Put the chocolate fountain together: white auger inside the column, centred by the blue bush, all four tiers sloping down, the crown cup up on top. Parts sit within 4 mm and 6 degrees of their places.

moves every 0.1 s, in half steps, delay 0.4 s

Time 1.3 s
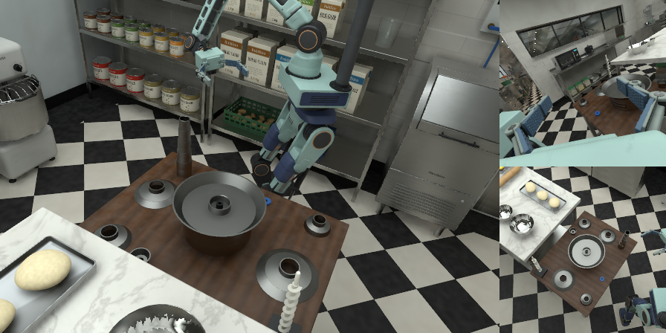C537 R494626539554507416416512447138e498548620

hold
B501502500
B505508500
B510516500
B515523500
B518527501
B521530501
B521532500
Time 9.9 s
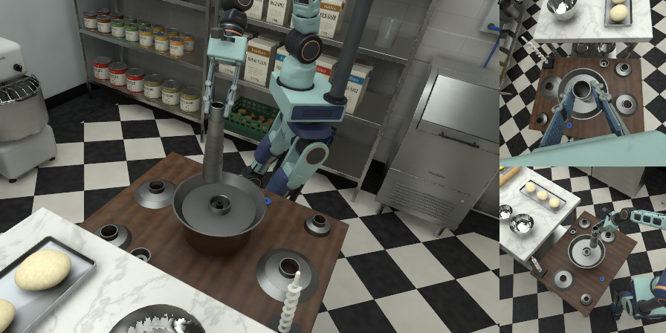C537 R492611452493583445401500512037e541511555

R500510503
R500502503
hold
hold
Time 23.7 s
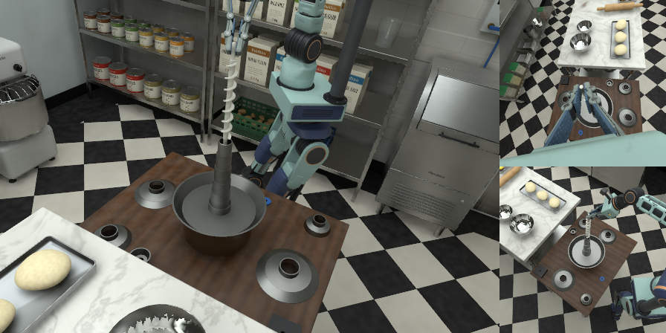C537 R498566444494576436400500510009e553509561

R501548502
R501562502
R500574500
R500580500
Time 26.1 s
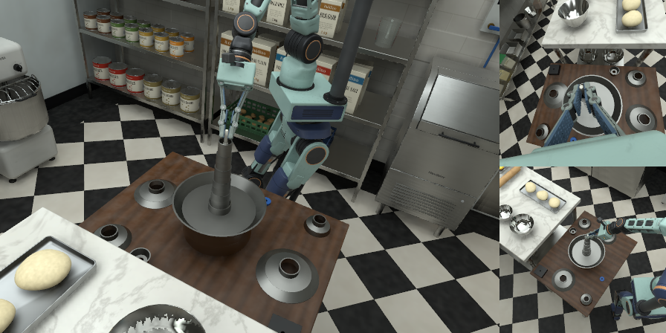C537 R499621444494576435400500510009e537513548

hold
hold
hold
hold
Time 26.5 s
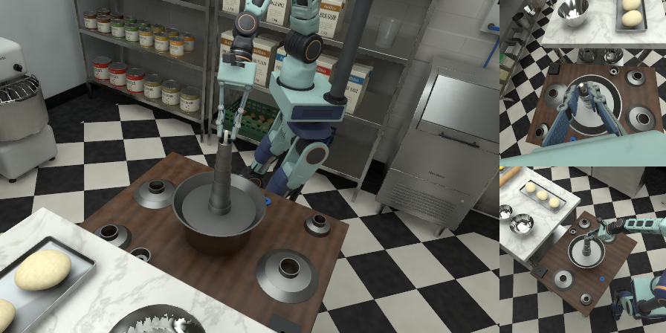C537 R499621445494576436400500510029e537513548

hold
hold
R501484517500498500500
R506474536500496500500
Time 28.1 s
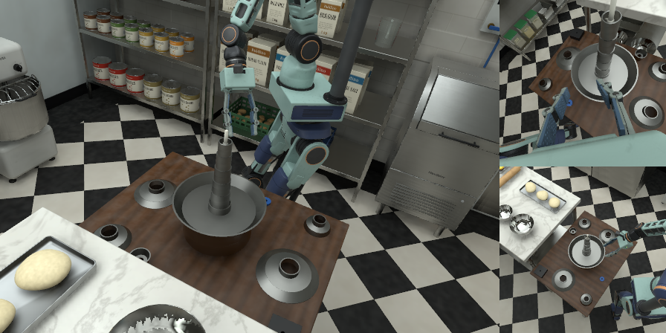C537 R510641479521579442406499465065e531513554

R543592506503484500500
R549590496503488500500
R551586492501490502500
R552586491501492502500e437584448
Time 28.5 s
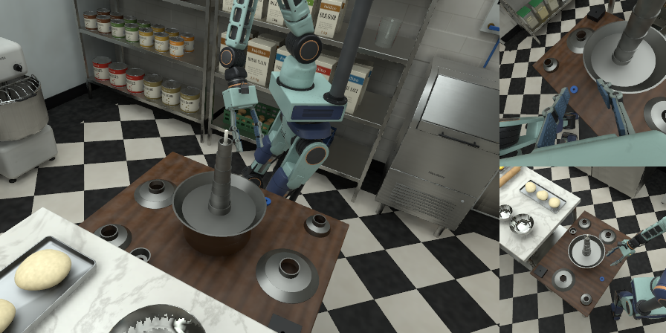C537 R518660488530580448414499449065e514521551

R546586490503494500500
R540586488501496502500
R525568490500498503500
R512546493501498502500
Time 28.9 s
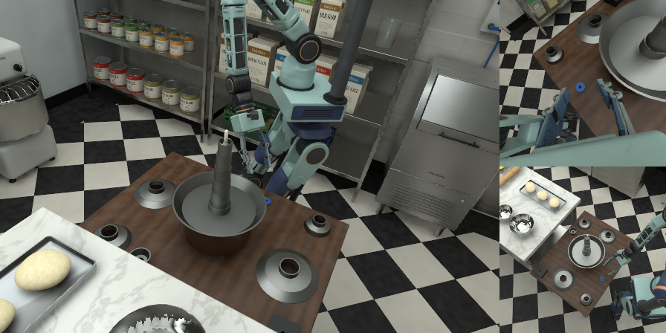C537 R528681486535580452419500441065e495538544

R503522495
R502510499
hold
hold
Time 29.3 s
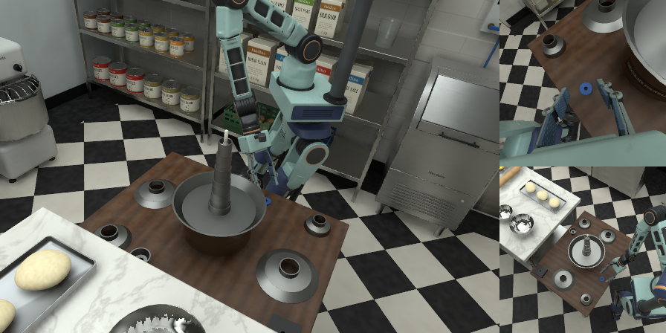C537 R536697484536581453421500439065e489555527

R500500500
hold
hold
hold
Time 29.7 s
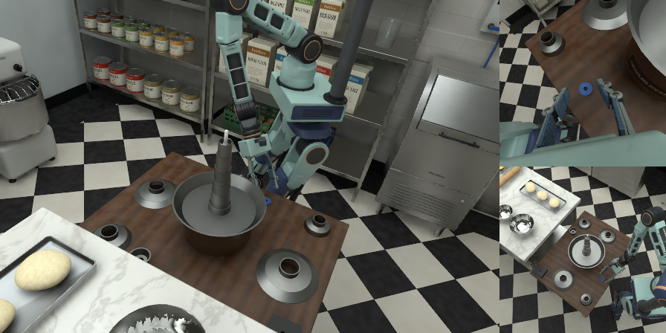C537 R536699483536581454421500439065e489559524

R502518493498500501490
R504536486
R504540486
R502536493
R502522496
hold
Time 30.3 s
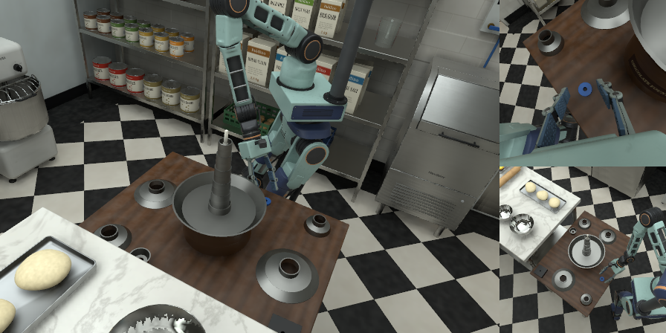C537 R536701483536581453421500439065e489560522

R500500500501500502500
R500498503501500502468
hold
R500500500
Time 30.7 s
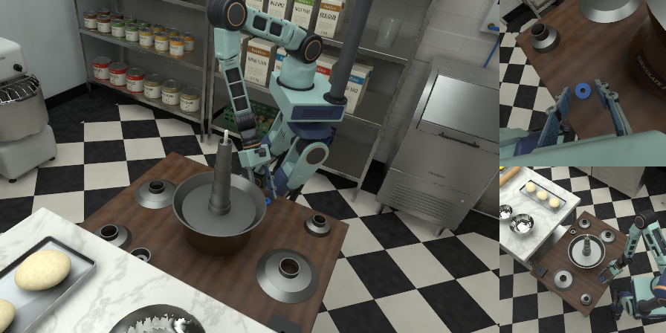C537 R537709480536581453421500439055e489568517

hold
hold
hold
hold
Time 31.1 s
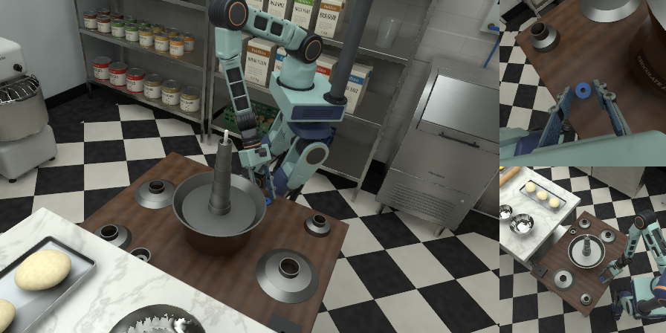C537 R537708481535581453421499439043e490567517

hold
R500478500
R499452498500502500500e504452527
R501424494500506500500
R500406490499508498500
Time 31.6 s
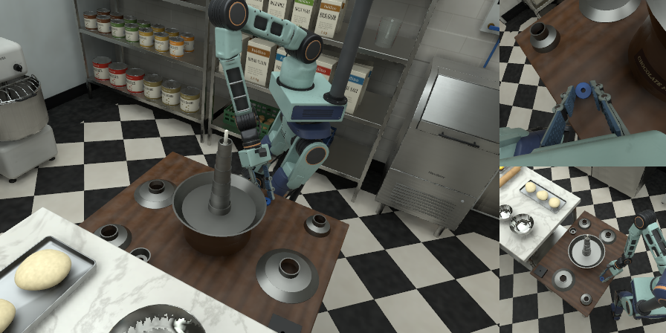C537 R537708481535581453421499439036e490567517

R499402480499510498500
R497404468499510498500
R495406460500512500500
R492406455500516500500e533432566
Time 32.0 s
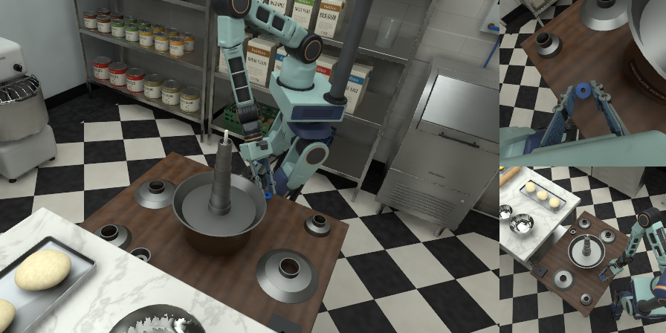C537 R537701480535581453420499440036e492557521

R489406458499518498500e527444577
R484406464497520497500e520454582
R483404467499522498500e508466592
R483402470499524498500e495482598
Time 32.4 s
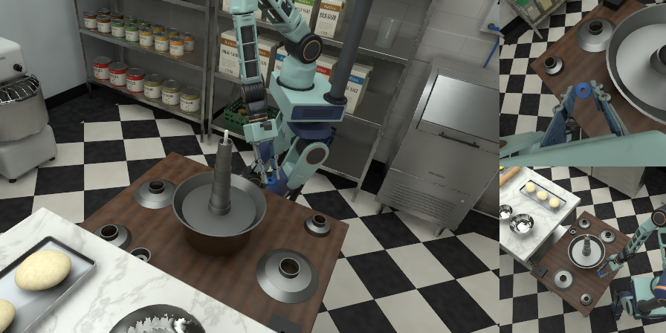C537 R536680475531581450416499446036e501537533

R479400471497526500500e495490595
R478400474497526500500e505490581
R477402475499528498500e521484563
R476402473499532498500e537478548
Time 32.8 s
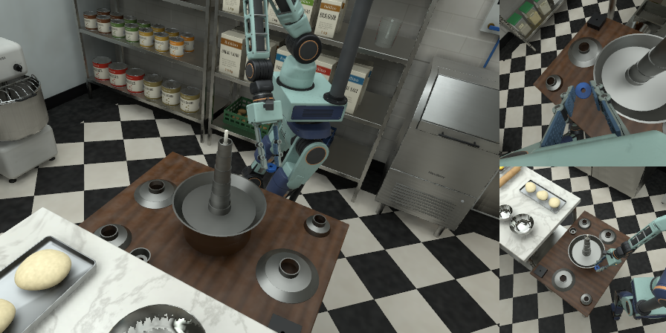C537 R534656467522582447408500461036e506526551

R473402473497534500500e545476539
R467402473497534500500e548476528
R462406472499534498500
R456416469499536498500
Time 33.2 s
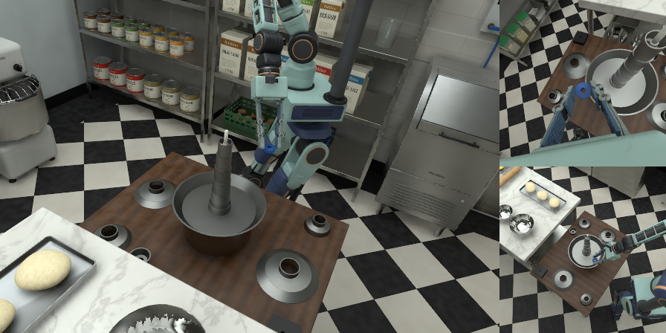C537 R529635461511582443402499481036e509523568

R441428463500536500500
R432448458500534500500
R420484457498534501500
R421514461498532501500
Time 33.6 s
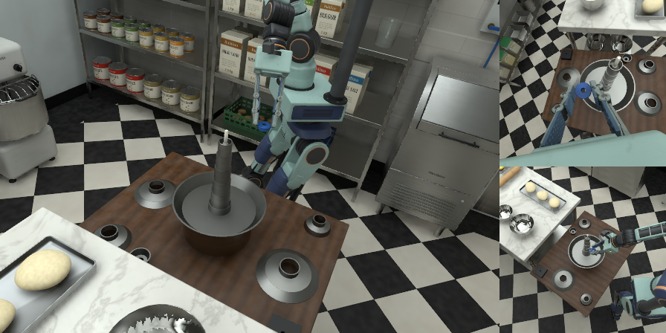C537 R522614456496581442400499506036e518518575

R446528472498522501500e502502452
R473532489500512503500e493504469
R489524499e500500484
R497514500
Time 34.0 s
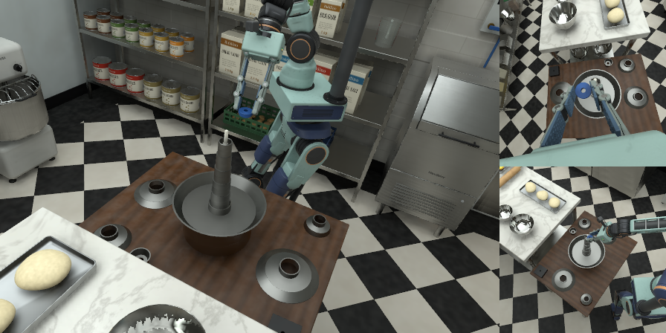C537 R507603448481582446405500533036e525515567

hold
hold
hold
hold
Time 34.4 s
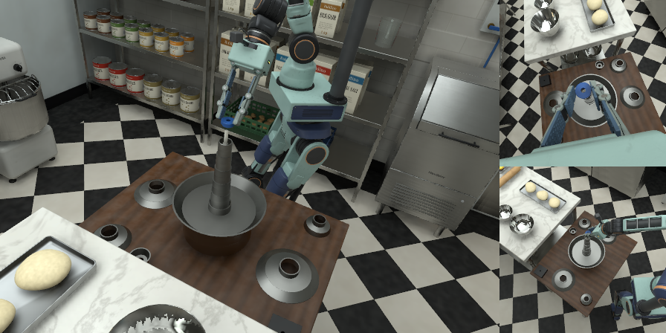C537 R499608444475581448410499543036e525515560

R500502500
hold
hold
hold
R500502497
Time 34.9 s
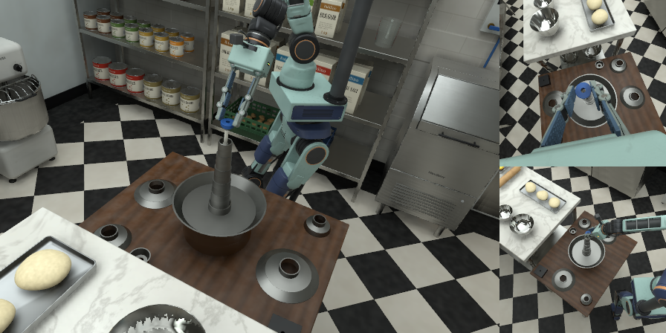C537 R499610444474581448410499543036e525515559

R499506496499500498500
R499508496
R499510498
R500510500
R500510500
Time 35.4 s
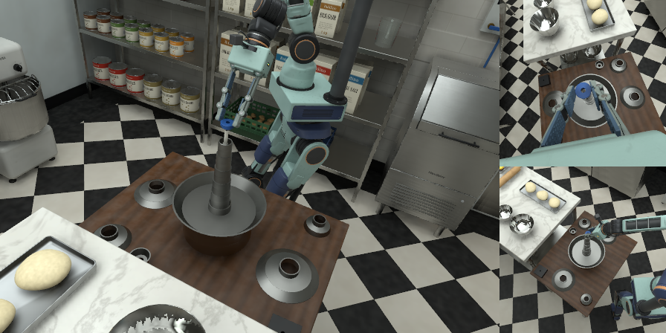C537 R499610443474581448410499543036e525515559

R500510500
R500510500
R500510500
R500510500
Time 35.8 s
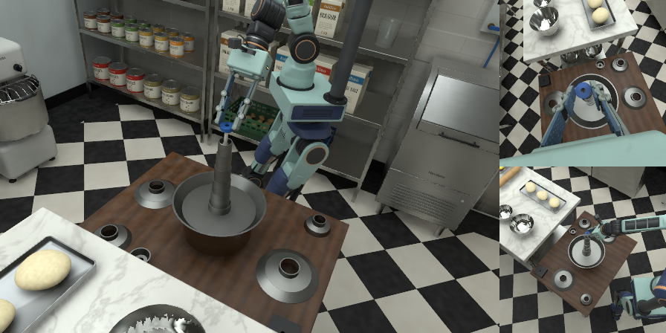C537 R499612443475581447410500543036e524516558

R500510500
R498510501
R500512500
R502512499
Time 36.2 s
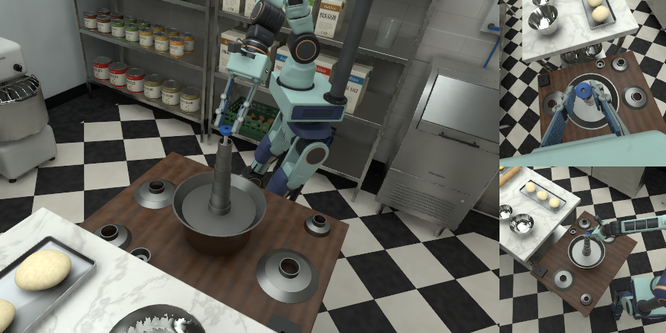C537 R499614443475581447410500543036e523516557

R500510500
R498508501
R500510500
R500510500
